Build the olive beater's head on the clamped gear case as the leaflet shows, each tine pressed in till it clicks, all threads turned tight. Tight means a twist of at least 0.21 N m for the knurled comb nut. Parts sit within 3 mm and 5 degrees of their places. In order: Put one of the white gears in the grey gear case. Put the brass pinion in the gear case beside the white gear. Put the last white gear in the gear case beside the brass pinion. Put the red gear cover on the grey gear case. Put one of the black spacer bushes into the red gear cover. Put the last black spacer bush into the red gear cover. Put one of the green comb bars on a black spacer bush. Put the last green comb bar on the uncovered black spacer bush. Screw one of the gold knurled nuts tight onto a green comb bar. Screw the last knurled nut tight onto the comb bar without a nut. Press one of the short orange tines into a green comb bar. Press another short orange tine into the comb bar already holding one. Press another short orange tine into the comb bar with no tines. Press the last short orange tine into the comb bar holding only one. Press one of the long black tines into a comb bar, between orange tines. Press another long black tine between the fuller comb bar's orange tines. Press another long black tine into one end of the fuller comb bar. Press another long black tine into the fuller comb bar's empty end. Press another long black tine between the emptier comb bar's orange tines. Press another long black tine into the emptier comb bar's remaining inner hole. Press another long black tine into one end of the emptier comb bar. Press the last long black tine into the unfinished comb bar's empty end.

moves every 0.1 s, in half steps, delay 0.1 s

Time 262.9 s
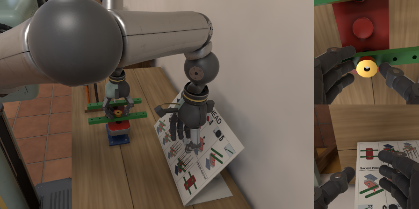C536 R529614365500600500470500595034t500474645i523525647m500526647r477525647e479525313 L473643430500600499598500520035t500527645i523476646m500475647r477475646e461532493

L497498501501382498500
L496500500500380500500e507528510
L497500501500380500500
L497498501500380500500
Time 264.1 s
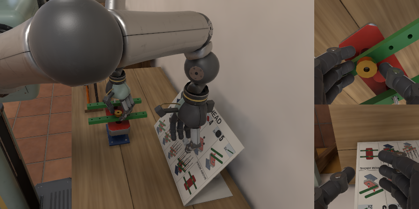C536 R529614365500600500470500595034t500474645i523525647m500526647r477525647e479525313 L473643430500600501404500529035t500527645i523476646m500475647r477475646e463542496

L497498501500496500500
hold
Lt500498500i500501500m500502500r500501500
L497500503500504500500t500495500i500505500m500505500r500505500
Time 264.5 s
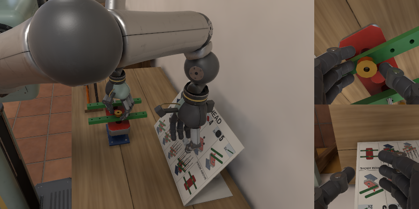C536 R529614365500600500470500595034t500474645i523525647m500526647r477525647e479525313 L473643430500600501404500527035t500527645i523476646m500475647r477475646e463542496

L497500503500506500500m500505500
L497498501498510499500t500495500i500505500m500505500
L497498501498520499500t500495500i500505500m500501500r500505500
L497498501500558500500t500501500i500505500
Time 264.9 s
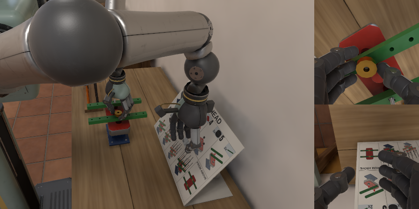C536 R529614365500600500470500595034t500474645i523525647m500526647r477525647e479525313 L473643430500600500406500534027t500523645i523480646m500478647r477480646e463542497

L497498501500596500500t500499500i500501500m500502499r500501500e497476488
L497498501500614500500t500495498i500501499m500504498r500500499
L497498501500618500500t500489497i500502499m500507498r500502499e495472487
L497500501500620500500t500486495i500504498m500508498r500505498
